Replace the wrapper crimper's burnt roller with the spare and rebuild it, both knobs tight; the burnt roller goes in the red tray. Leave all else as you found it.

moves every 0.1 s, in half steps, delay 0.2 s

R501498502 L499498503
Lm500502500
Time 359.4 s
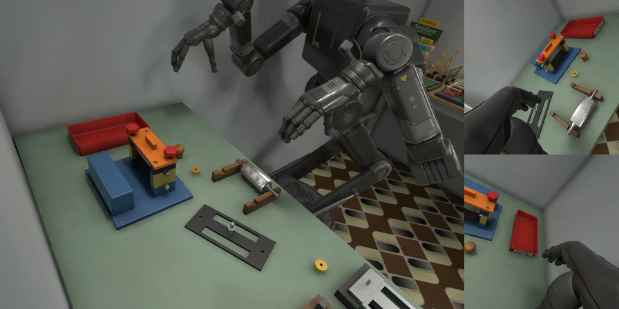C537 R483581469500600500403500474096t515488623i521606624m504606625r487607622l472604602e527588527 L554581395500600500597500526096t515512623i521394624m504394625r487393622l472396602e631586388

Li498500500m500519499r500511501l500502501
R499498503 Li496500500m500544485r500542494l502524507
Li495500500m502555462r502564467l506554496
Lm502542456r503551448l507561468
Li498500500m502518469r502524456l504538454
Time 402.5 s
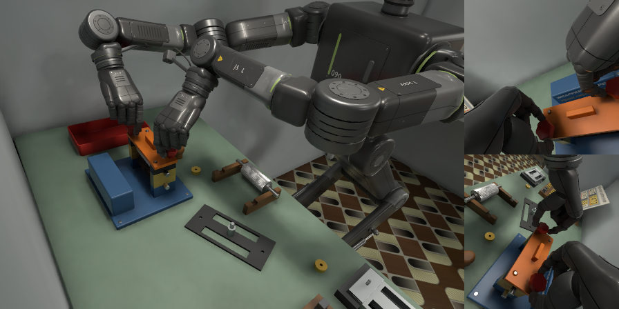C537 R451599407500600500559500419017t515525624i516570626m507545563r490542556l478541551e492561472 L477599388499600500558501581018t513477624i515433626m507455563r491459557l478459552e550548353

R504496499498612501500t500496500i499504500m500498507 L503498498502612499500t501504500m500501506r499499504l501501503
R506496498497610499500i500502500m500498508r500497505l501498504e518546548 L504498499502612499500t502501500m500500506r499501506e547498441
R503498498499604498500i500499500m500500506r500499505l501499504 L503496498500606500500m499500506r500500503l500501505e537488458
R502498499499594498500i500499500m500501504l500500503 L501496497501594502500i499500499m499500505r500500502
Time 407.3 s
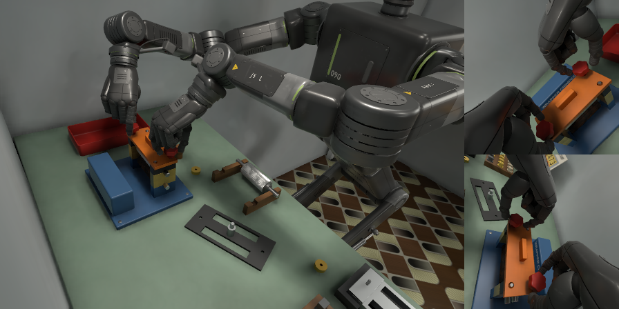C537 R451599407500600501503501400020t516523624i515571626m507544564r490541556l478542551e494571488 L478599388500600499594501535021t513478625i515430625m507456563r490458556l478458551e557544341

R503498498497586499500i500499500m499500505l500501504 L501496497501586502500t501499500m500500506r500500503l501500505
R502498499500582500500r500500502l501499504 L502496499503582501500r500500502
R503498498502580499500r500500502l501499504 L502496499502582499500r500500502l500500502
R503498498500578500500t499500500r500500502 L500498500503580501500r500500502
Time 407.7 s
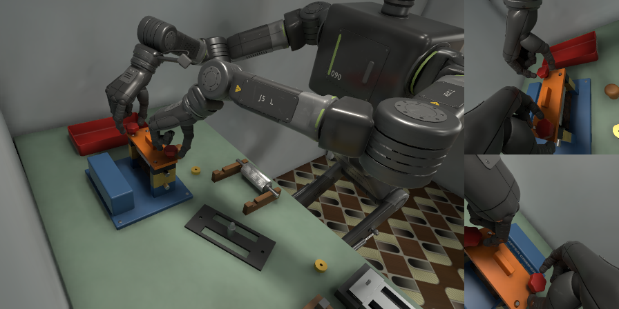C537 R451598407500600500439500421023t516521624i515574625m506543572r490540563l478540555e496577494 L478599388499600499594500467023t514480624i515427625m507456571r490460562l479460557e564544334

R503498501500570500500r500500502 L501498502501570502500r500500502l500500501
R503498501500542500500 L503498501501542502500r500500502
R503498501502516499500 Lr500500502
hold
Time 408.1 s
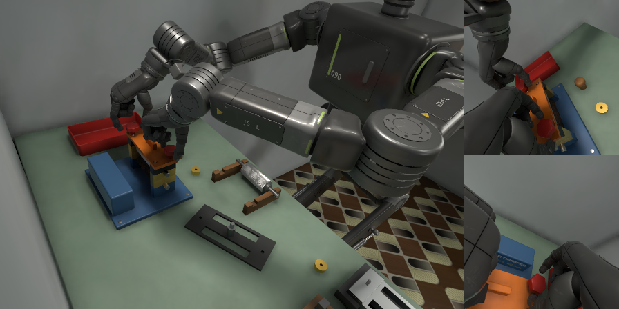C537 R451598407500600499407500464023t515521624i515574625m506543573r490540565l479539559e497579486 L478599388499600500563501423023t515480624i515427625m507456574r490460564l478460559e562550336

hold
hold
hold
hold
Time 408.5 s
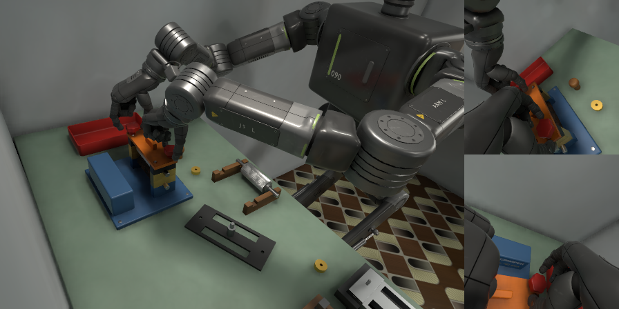C537 R451598407500600500404500471023t515521624i515574625m506543573r490540566l479539559e497579485 L478599388499600501558501419023t515480624i515427625m507456574r490460566l479460559e561551337

hold
R503498501
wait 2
R500498500500488500500t500504500i500497500 L503498501500490500500t500497500i500503500
R500498500500474500500t500509500i500491500 L503498501500476500500t500492500i500509500
R503498501500452500500t500512500i500489500 L503498501500452500500t501489500i501511500
R504498499498432501500t500499500i501488500 L503496501500432500500t500490500i501512500
R501498502498420501500t500505499i501496499 L503496501500420500500t501497499i501505498e511476488
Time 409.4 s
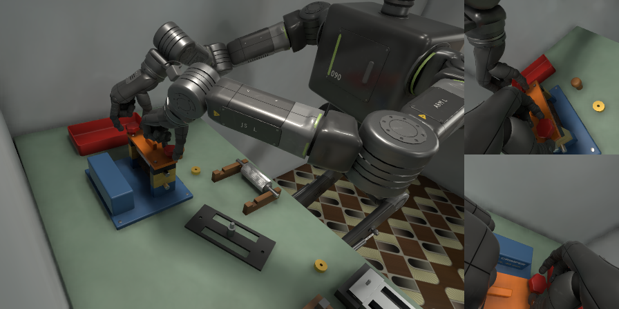C537 R451599407501600500407501463018t515524624i515571625m506543573r490540566l479539559e497579486 L478599388499600500564501423018t515477624i515430625m507456574r490460566l479460559e562550336

R501498502500418500500t500513496i502488496m500500498r500500497l500500498 L503498501500418500500t503489497i502513496m500500498r500500497l500500498
R503498501500418500500t501522493i503481493m500500497l501500497 L503500501500418500500t504481494i503520493m500500497
R503498501498412501500i503480493r500500497 L503498501501412502500t504480494i503520493r500500497l501500497
R503498501497404499500t501522493i503479493m500500497r500500497l501501497 L503496501501402502500t504479494i503522493m500500497r500500497
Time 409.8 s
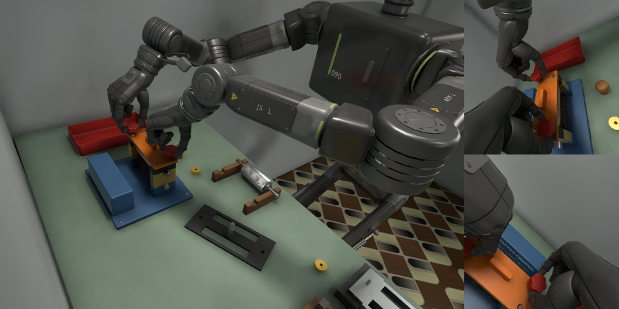C537 R451599407500600500437501422015t516526625i515567626m506543573r490540565l479539559e497577493 L478599388500600500594500465015t514474624i515433625m507456574r490460566l478460559e564546333

R502498499499394498500m500500497r500500497 L501496502500392500500m500500497r500500497l501499498e454496553
R500498500500388500500i504478493m500500497r500500497l500500498 L501496502502388499500m500500497r500500497l500499498
R502496499498394501500m500500497r500500497l500500498 L501496502500394500500i503521493m500500497r500500497l500500498
R503496501498414501500 L501496502500412500500m500500497l500500498e455502572
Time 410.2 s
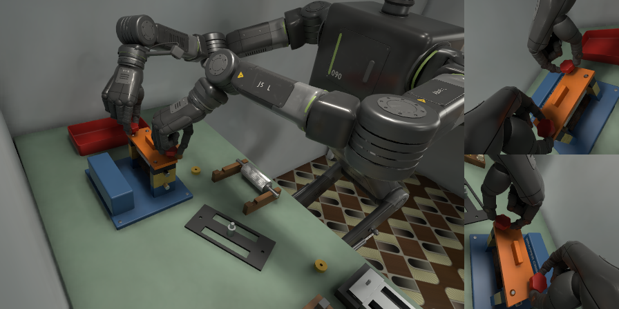C537 R451599407501600500499500400013t516527624i515567625m506543569r490540561l479540555e494572489 L478599388499600500595501531014t514474624i515434625m507456570r490460561l479460556e559544340

R503498501498430501500m500500497r500501497l500501498 L501496502500430500500i503520493m500500497r500499497l500499498
R502498499501440502500 L501496502500440500500
R503498501501452502500 L501496502499452498500t506478493m500500497l500499498
R503496501501474502500m500501498r500501499l500501499 L501496502499472498500
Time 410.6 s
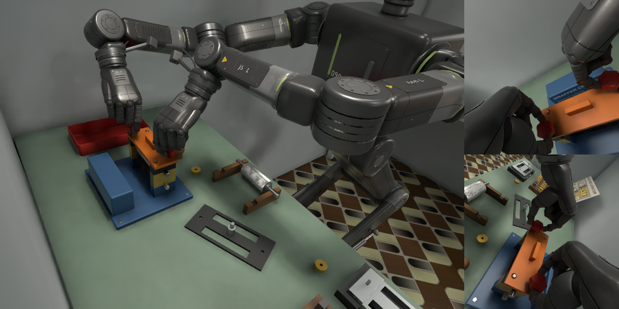C537 R451599407501600499559499419013t515527624i516567625m506543566r490540558l479540553e492561472 L478599388499600500559500581014t513474624i515434625m507456566r490460558l479459553e550545353

Lm500499498r500499499
hold
Rm500501499r499502499
Lt506478494r499498499
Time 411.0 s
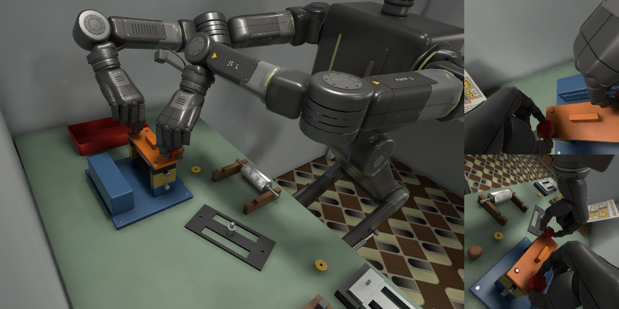C537 R451599407500600500575499434013t516527624i516567625m506544563r490541557l478541552e493553462 L478599388499600500539501592014t513474624i515434625m507456563r490459557l478458551e547546359

hold
R504498502500504500500t500512497i501488497 L500496500502504499500t504488497i502511497r500499500
R504498502500512500500t500501500i500499500r500499500 L500496500502514499500t500499500i500501500r501501500
R503498501500530500500t500499500i500501500 L501496502500530500500t500501500i500499500
R503498501500554500500t501498500i500501500 L501498502500554500500t500501500i500498500r500501500e521488456
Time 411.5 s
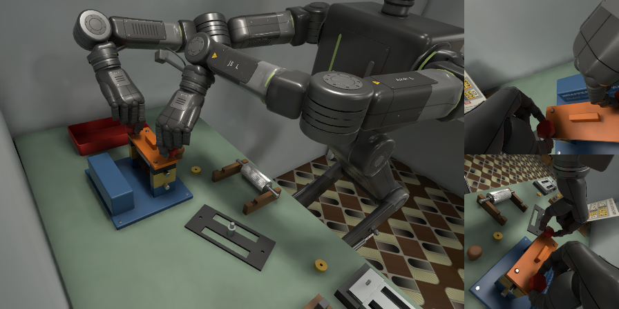C537 R451599407500600500574500432014t515527624i516568626m506545562r490543556l478542551e493554463 L478599388499600500541500591015t513475624i515434625m507455562r490457556l478458551e548546359

R503498501500570500500t501498500i500502500 L503498501500570500500t500501500i500498500
R504498502500586500500t501498500i500502500 L503498498500586500500t500502500i500498500
R504498499500600500500t500496500i500503500 L503498498501600497500t500504500i500495500m500501504r500501503l500501501e547496427
R504498499500608500500t500497500e512544584 L503498498501610497500t501503500m500502507r500501504l501502505
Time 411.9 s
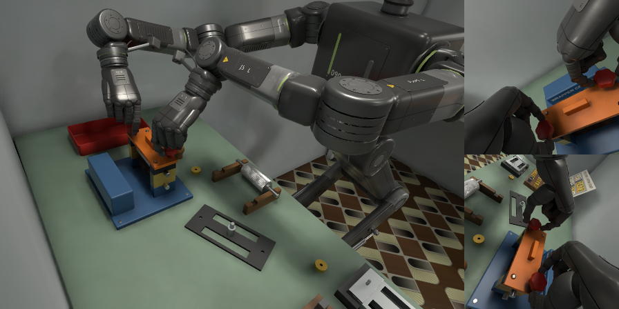C537 R451599407500600500542500409018t516525624i516571626m506545562r490542556l478542551e492564476 L477598389499600500573501569019t513477624i515431626m507455562r490458556l478458551e551544351

R503496498498610501500m500499501r500500501 L504498499500612500500t501501500m500502507r500501507l500501504
R503496498497604499500t500499500m500499505r500500502l500500503 L504498499501606502500m499500506l500501503e538494457
R505496497497594499500m500498507r500499506l500499504 L503498498501594502500m499499505r500500504l500500502
R503496498500584500500m500499509r500499505l500499503 L501496497503584501500t501500500
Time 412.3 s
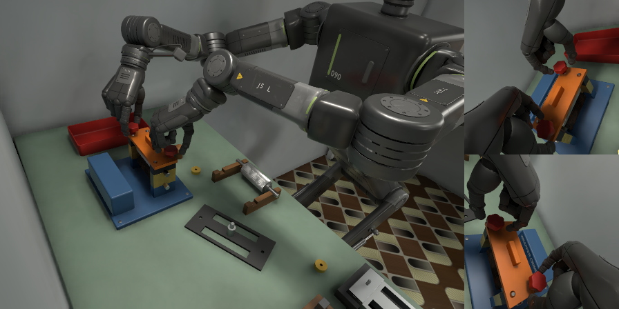C537 R451599407500600501469501405022t515522624i516573626m506545563r490542557l478542551e494573493 L478599389500600499600500500023t514480624i515427625m507457569r491460562l478460555e561544337

R503500501500580500500i499500499m500500506l501498505 L502498499503580501500r500500502l500500502
R502498499500578500500m500501504r500500502l501498503 L502498499503578501500m500500501
R502498499500578500500r500500502l501499503 L502496499500578500500m500500501l500500502
R503496498500560500500m500500502r500500502l500500502 L501498502501560502500l501501502
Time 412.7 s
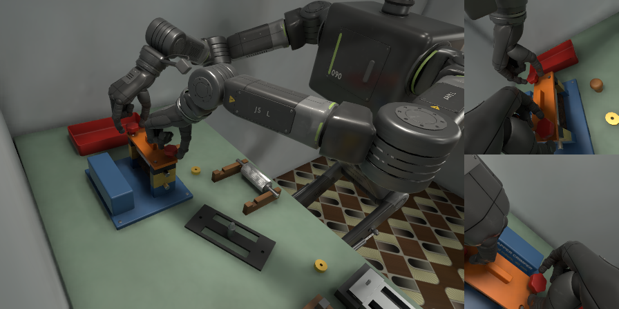C537 R451599407500600500421500438022t515521624i515573625m506543572r490541562l478540557e496576493 L478599388499600500583500444023t515480624i515426626m506457573r491460565l478460557e564545334

R503496501500530500500m500500501r500500502 L502498503501530502500
Rr500500502 L503498501r499500501
hold
Rl501500500
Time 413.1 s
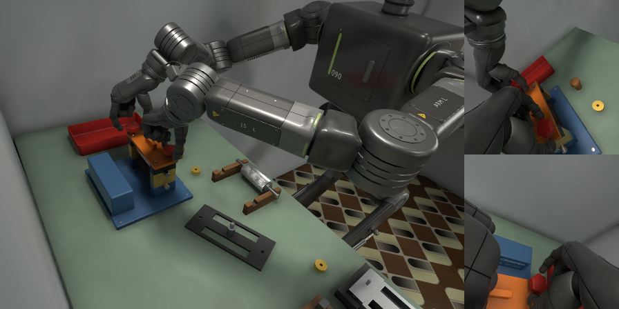C537 R451599407500600499405500468022t515521624i515574625m506544574r490541565l478539559e497577487 L478599388499600501560501420023t515480624i515426626m506457574r491460565l479461559e562550337

hold
Ri500501500 Lt500499500i500501500
R502498499500494500500t500506500i500495500 L503498501500494500500t500494500i500507500
R503498501500484500500t499511500i500489500 L503498501500484500500t500488500i501512500
R503496501500462500500t499511500 L503498501500462500500t500488500i501513500e510478483
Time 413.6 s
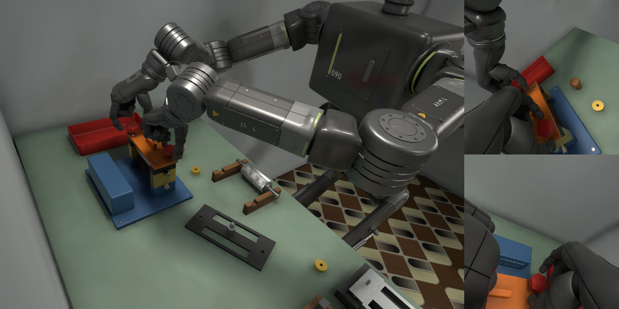C537 R451599407500600499405500468023t515521624i515574625m506544574r490541566l479539559e497577487 L478599388499600500560501420023t515479624i515427626m506457574r490460566l479461559e562550337

R501496502501440502500t500498500i501489501 L502498499500440500500t500499499i500502499
R501498502500426500500t500505498i501495499 L502498499500426500500t502492497i501510496m500500499r500500498l500499499
R501498502500422500500t500514496i502488496m500500497r500500498l500500498 L502498499500422500500t503484495i502518494m500500497r500500497l501500497e504478495
R503500501500418500500t501523493i503481492r500500497 L503496501500418500500t503479494i503522493
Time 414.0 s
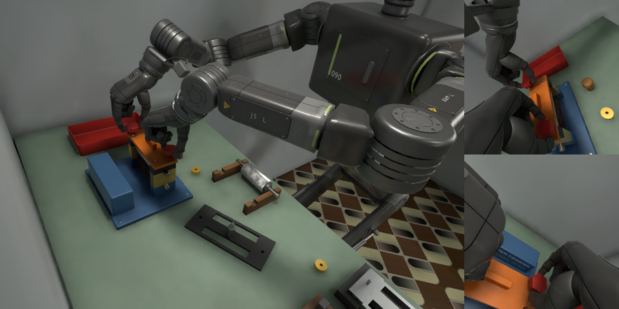C537 R451598407500600500420500441016t516525625i515567627m506544574r490541566l479539559e496577491 L478599388499600500582500442016t514475625i515432626m506457574r490460566l479461559e564546334

R503498501498416501500i503480493m500500497l501500497 L503496501501416502500t503479494m500500497r500500497l501500497
R503498501499408498500t501523493i504479493m500500497r500500497 L503496501501408502500t503478493m500500497r500500497
R502498499499400498500m500500497r500500497l501501497 L503496501500398500500m500500497l500500498
R502498499500390500500t501522494m500500497 L501496502500390500500t504479494m500500497r500500497l500500498e449494564
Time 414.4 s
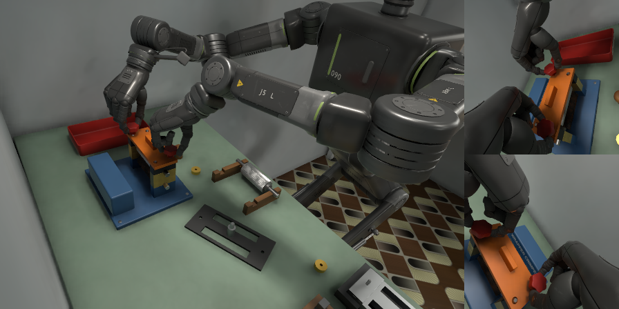C537 R451599407500600500465500406013t516527624i515567625m506544571r490540563l479539557e495574494 L478599388499600500600501496014t514474624i515434625m506456571r490460562l479461556e563542335

R504498499498386501500m500500497r500500497l500500498 L501496502500386500500
R504496499498404501500i502478493m500500497l500500498 L501496502500404500500m500500497r500499497l501499498
R504498499498428501500 L501496502500428500500
R503498501500444500500m500500497r500501498l500501498 L501496502500442500500m500500497r500499498l500499498e473502553
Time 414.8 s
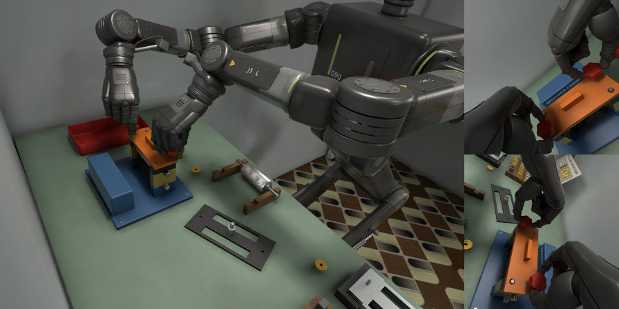C537 R451598407500600500539500408013t515527624i516567625m506544567r490540559l479540554e492567482 L478599388499600500575501566014t513474624i515434625m506456567r490460559l479461554e554542346

R502498499500448500500 L501496502500446500500
R503498501501458502500 L501496502500456500500
R504498499501476502500m500501499r500501499l500501499 Lt507478493m500499499r500499499l500499499
hold
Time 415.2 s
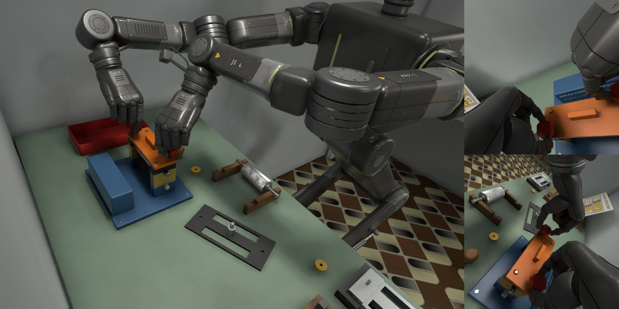C537 R451598407501600499572499431013t516528625i515568625m506544564r490541557l478541552e493556467 L478599388499600500543501590014t513474624i515434625m506456564r490459557l478460552e548543357

hold
Rr499501499 Lm500499499r499499499
hold
hold
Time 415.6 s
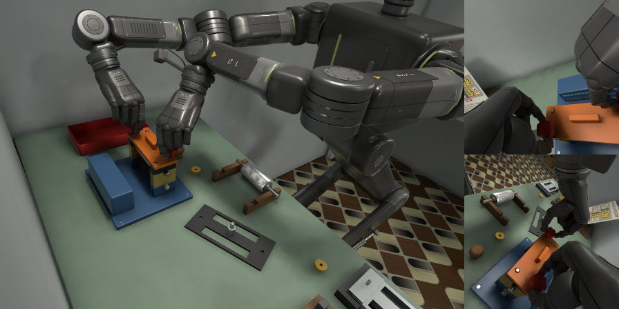C537 R451598407500600500576500435014t515528625i515568625m506545563r490542556l478542551e494551461 L478599388499600500538501593015t514474624i515434625m506455563r490458556l478459551e547544359

hold
R506498501 L500496500502498499500
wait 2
R506498501500508500500t501518495i503482495 L500496500500510500500t505482495i502516495r500499500
R506498501500520500500t500507499i501493499 L500496500500522500500t502493499i501506499
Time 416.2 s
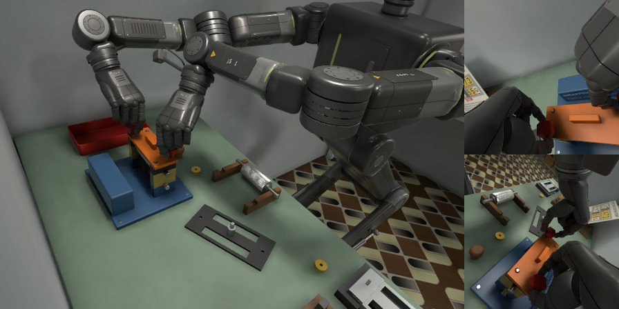C537 R451598407500600500576500435014t515528625i515568625m506545563r490543556l478542551e494552461 L478599388499600500537501593015t514474624i515434625m506455562r489458556l478459551e547544359

R503498501500544500500t501500500i500501500 L500496500500544500500t500501500i500499500r500501500
R503498501500566500500t501499500i500501500 L500496500502564499500i500499500r500501500e527488445
R503498501498578501500t502499500i500502500 L503498501502578499500t499501500i500498500
R503498501498590501500t501498500i500502500e505554596 L504498499500592500500t499502500i501498500
